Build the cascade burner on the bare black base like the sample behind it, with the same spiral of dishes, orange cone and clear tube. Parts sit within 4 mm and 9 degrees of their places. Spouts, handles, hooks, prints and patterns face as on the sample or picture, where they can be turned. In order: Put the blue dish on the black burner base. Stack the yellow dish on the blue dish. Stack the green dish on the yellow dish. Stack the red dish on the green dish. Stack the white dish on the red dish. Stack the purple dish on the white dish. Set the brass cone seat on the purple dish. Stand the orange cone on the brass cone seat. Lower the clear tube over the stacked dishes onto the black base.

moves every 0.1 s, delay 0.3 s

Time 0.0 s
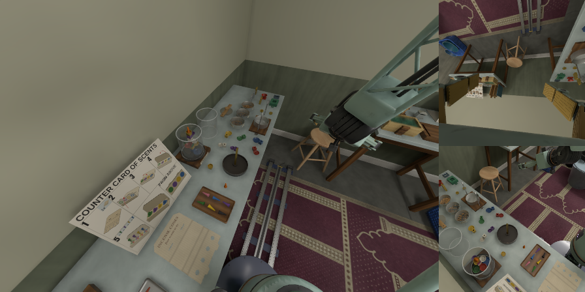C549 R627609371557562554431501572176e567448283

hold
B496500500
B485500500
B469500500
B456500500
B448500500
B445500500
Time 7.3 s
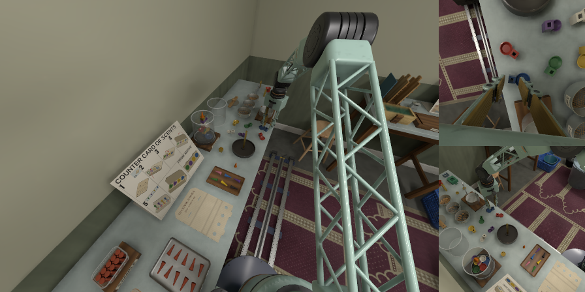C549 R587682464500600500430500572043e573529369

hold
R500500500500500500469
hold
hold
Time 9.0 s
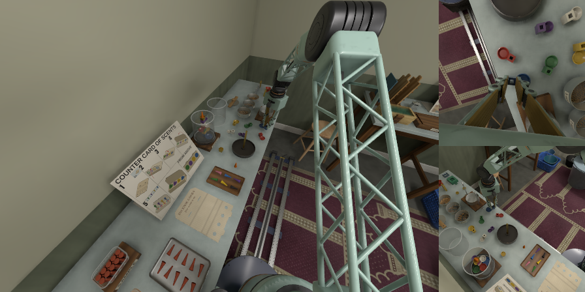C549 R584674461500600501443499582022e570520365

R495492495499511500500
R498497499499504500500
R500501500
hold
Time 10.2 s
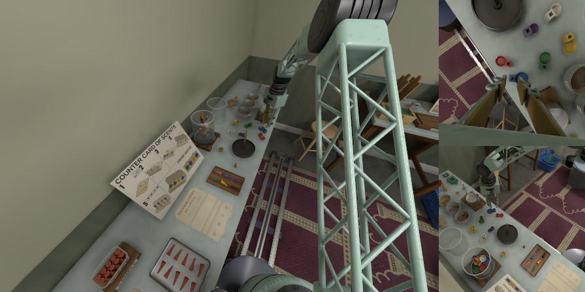C549 R583670459500600500455500589043e570517364

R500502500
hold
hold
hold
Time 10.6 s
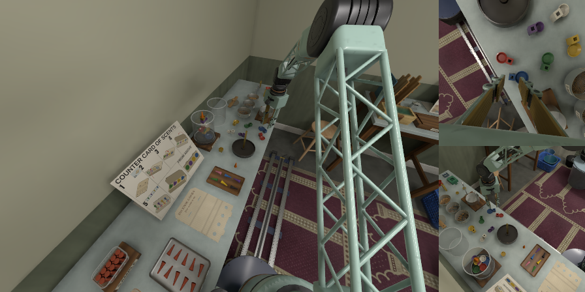C549 R584672460500600500451500587043e570519365

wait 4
R499508500
R499515500500499500500
R499524500
R500525500
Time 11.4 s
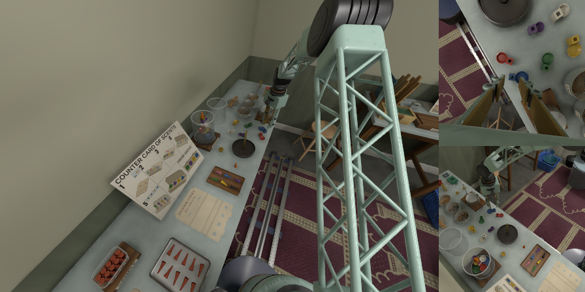C549 R584673460500600500451500587043e570520365

R500522500
R500516500
hold
R500502500
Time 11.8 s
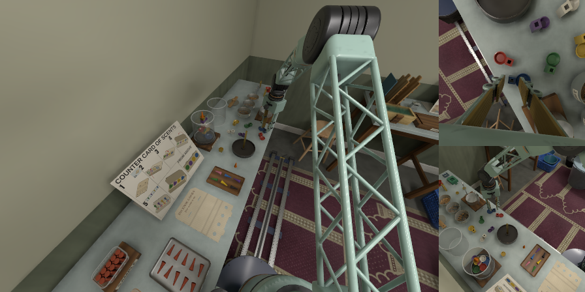C549 R584683459500600499450501586043e571526368

hold
R500500500500499500469
hold
hold
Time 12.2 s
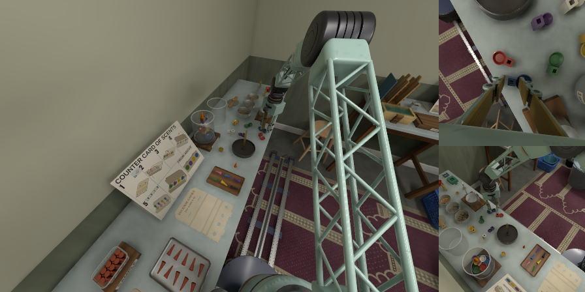C549 R584685460500600500450500587043e571527369

hold
hold
hold
hold
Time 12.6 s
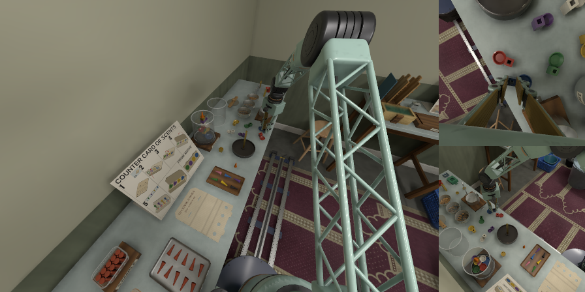C549 R584685460500600500449500586022e571527368

hold
R499492499500501500500
R498483498500502500500
R494475495500507500500
R491474492500513500500
R489477490499517500500
